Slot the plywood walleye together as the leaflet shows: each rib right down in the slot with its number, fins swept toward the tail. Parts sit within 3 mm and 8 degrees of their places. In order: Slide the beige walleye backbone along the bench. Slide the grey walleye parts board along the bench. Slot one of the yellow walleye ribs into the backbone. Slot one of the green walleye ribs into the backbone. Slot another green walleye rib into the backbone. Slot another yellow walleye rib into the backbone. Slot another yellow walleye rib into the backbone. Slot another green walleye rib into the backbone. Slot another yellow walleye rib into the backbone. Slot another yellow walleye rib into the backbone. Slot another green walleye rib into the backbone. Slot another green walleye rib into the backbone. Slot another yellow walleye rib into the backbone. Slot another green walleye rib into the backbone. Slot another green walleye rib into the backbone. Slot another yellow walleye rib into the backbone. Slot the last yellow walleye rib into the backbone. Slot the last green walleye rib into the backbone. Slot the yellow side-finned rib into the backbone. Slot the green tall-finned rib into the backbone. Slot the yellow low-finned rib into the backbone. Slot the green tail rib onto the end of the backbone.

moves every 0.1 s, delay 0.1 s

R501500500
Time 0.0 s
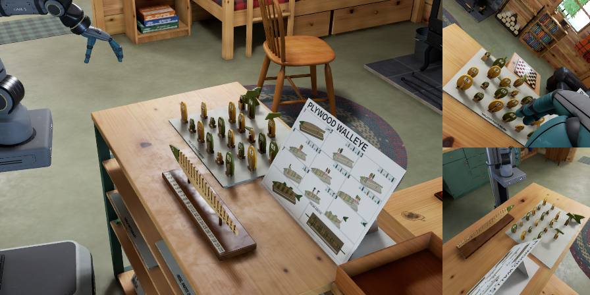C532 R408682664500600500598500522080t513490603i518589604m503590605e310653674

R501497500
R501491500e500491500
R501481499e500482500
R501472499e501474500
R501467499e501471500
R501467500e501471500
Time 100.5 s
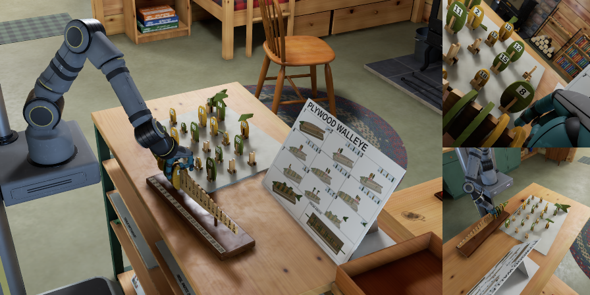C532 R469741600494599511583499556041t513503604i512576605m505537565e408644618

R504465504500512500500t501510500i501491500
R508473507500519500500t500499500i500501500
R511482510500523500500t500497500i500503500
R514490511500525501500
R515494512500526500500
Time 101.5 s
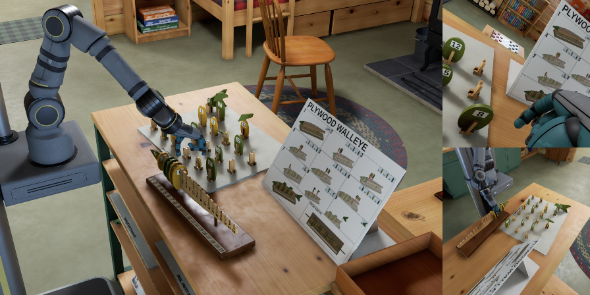C532 R479730608500599513600501496040t513503605i513575606m505537563e394638622

R514502512500526500500
R514503512500527500500e506507532
R515503512500527500500
R514504512500527500500
R515503512499527499500
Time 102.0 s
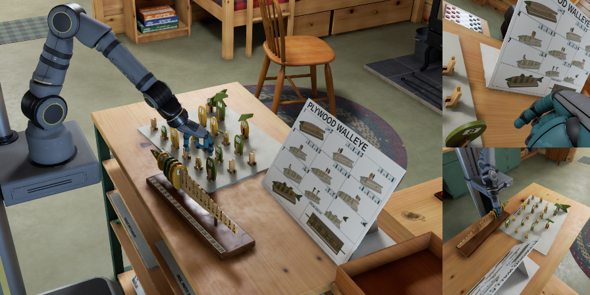C532 R484731612503599513593502464040t513503605i513575606m505537563e396641635

R515504512499527499500
R515505512499527499500
R514508512499526499500
R512511511500525500500
R510513509500523500500
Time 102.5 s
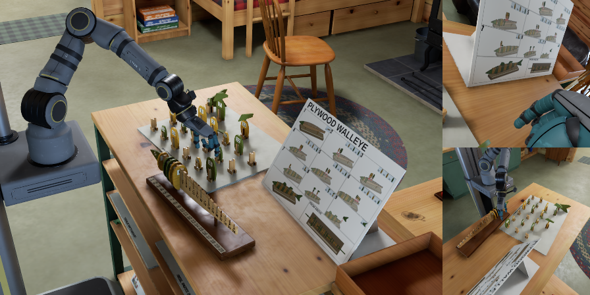C532 R489734617508599510574501433040t513503605i513575606m505537563e400656659

R508514506500521500500
R505513503500517500500
R503511502500513500500
R501507501500508500500
R501504500
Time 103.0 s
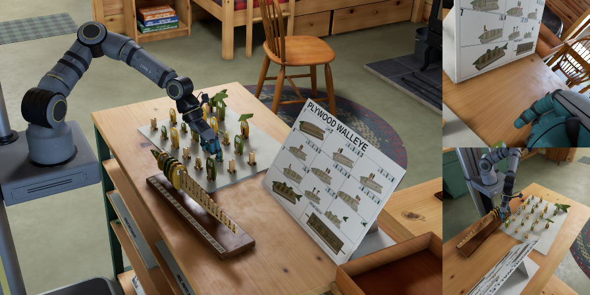C532 R491739619510599508557501418040t513503605i513575606m505537563e402669668

hold
hold
hold
R500507499
R500515499
R500522499
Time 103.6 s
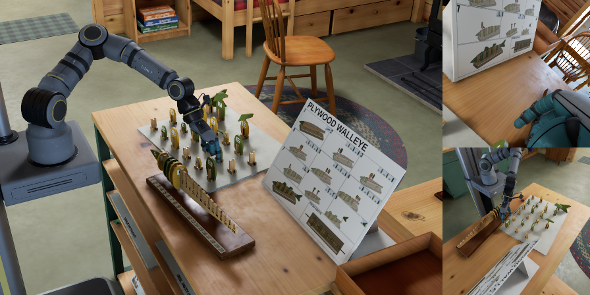C532 R491740619510599507556501417040t513503605i513575606m505537563e403670669

R500523499
R500520499499500499500
R499516499
R500510499
hold
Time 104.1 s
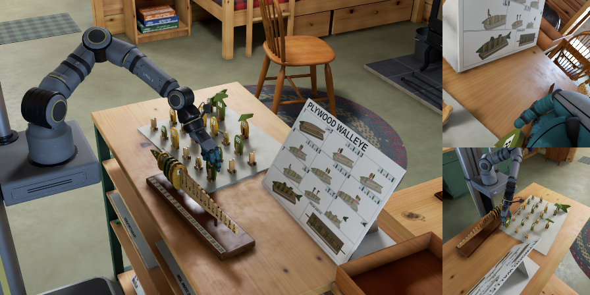C532 R491748618510599507556500417040t513503605i513575606m505537563e405673669

hold
Rt500502500i500498500
Rt500508500i500493500
Rt500501500i501500500
Rt500506500i500495500m500500499
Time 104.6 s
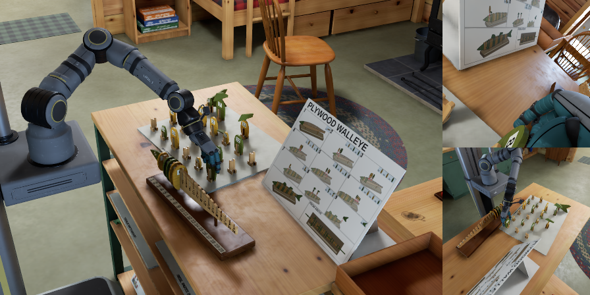C532 R491749618511599507556499417033t513507605i513571606m505537563e405673669

Rt501512499i501489499m500500497
Rt501520498i501480498
Rm500500497
Rt501521496i501481496m500500497
Rt501522496i502481496
